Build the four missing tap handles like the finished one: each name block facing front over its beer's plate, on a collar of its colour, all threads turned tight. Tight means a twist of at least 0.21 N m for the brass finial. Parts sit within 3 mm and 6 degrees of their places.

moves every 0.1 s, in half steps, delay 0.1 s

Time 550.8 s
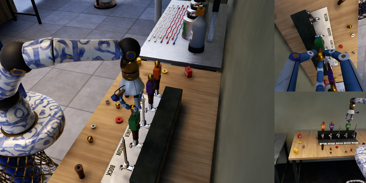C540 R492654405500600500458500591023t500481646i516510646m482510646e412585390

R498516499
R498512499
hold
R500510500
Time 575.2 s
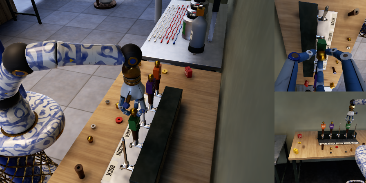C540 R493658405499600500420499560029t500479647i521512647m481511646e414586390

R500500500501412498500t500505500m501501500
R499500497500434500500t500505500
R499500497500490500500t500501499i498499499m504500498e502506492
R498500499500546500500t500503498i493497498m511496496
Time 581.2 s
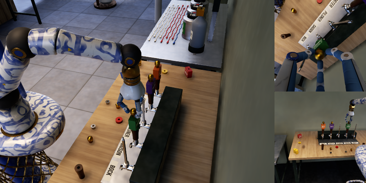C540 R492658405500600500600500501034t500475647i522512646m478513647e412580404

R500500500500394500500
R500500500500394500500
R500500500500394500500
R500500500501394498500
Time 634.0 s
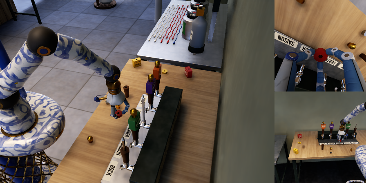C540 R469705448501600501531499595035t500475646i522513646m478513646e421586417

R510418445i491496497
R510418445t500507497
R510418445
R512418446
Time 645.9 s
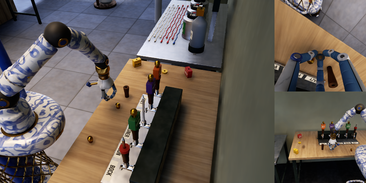C540 R452714489500600500526499597018t500483646i514508646m485509646e422591439

R551426444499486502500
R550426442500486500500
R549426443498486499500
R551426444498486499500
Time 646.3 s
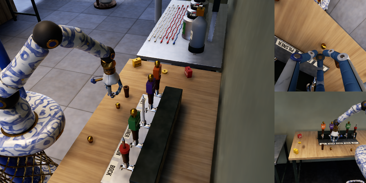C540 R461699478500600500516500599018t500483646i514508646m485509646e420586428

R551428444500484500500
R550426442500484500500
R550426442500486500500
R550426442500486500500
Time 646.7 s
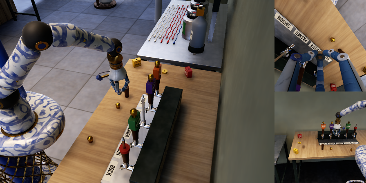C540 R473683465500600500504500600018t500483646i514508646m485509646e417582419

R551428442498486499500
R551430444497486501500
R551430444499486502500
R552432441500486500500
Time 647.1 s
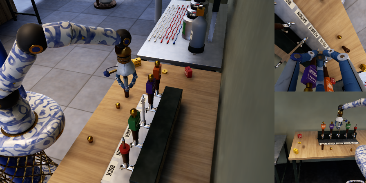C540 R485664451500600500492500600018t500483646i514508646m485509646e417582412

R555446435498486499500
R556462433498486499500
R548480445498490499500t500507496i490497495
R534492461498494499500
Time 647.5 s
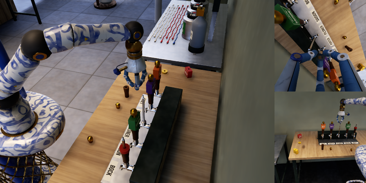C540 R496654438500600500482500598018t500483646i514508646m485509646e420586409

R517496482501496498500
hold
R500500500498500499500
hold
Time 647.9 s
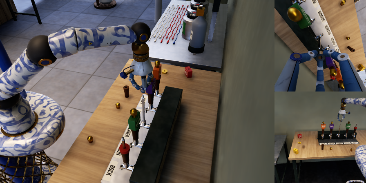C540 R501653433500600501479499598018t500484646i514509646m485509646e423589408

hold
hold
R501514498t500506498i491496497m510494495
R504530497t500505498i493497497m509495495
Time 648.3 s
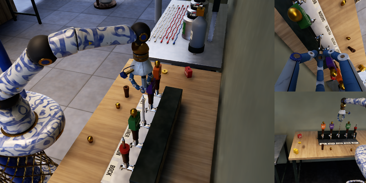C540 R501653433500600500479500598018t500484645i514509646m485509646e423589409

R504532497t500504498m508495496
R501528498t500504498i494498497m507496496
R498528499i494498498m507496497
R500526500t500503499i496499499m505497498
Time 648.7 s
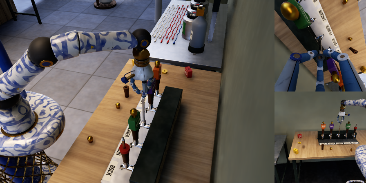C540 R501660433500600500479500598018t500483646i514508646m484508646e424591408

R500524500501500498500t500501500i499500500m502499500
R498522499499500493500t500499500i500500499m501500500
R498522499496500485500t500501500m501500500
R497524501493500477500t500501499i499499499
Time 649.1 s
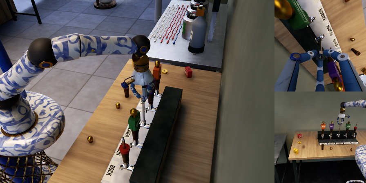C540 R501665433502600499479501598020t500482646i515509647m483509647e424590407

R495528502489500471500m501499499
R495532502488500468500
R495534502488502468500t500501500
R496534500489502466500
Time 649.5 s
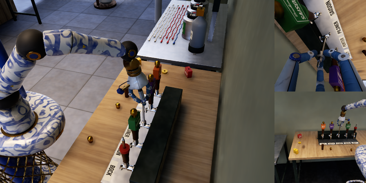C540 R501672433523597492480512597020t500482646i516509646m483510647e416583408

R497534501489500466500i498500500m502498499e475478530
R496534503488500468500
R496542503492500474500i497499500
R498550504494500480500i496499500
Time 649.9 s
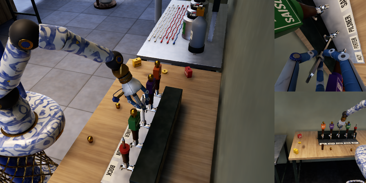C540 R501681433548586484486526596021t500482646i516509646m483509647e411578418

R499558502t500502499
R500562500499500497500
R501558498i497500499m502499499
R500546500
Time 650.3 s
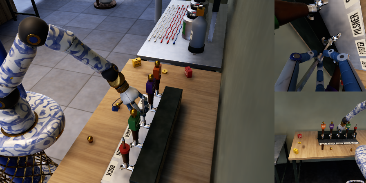C540 R500694433553583483487528595018t500483646i514508647m484508646e416582424

R500534500i499500499
R500524500t500499499i501501499m500500499
R500514500t500492499i509504499m494504499
Rt500489500i512506500m491505500
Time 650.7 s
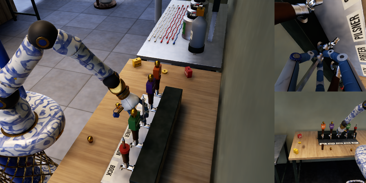C540 R501701433553583483487528595018t500483646i513509646m484508646e419585426

Rt500490501i513507501m492505501
Rt500496501i513507501m496503501
R500500500i508504502
Ri501500501
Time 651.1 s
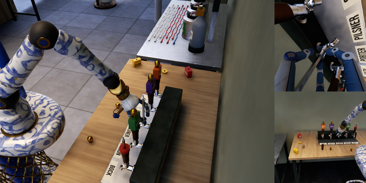C540 R500701433553583483487528595040t500472646i524515646m476513646e420585426

Ri497498501
hold
hold
hold
